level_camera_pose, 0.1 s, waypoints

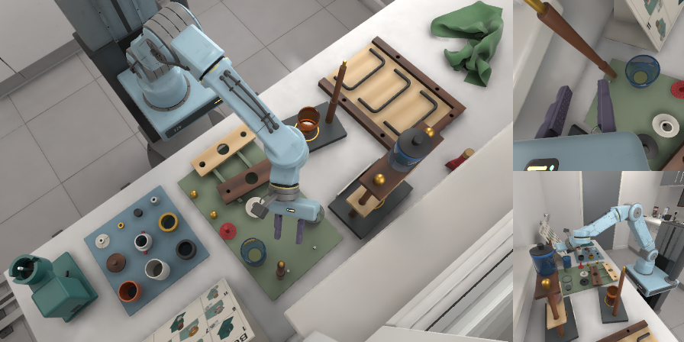R 10 829 162, -8 60 -79, -94 22 26, 37. Base. Camera 1055, -5 93 35, 100 5 0
R503707291492560421406522526037 B500500500

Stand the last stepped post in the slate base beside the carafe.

R501709284492556417401500510037
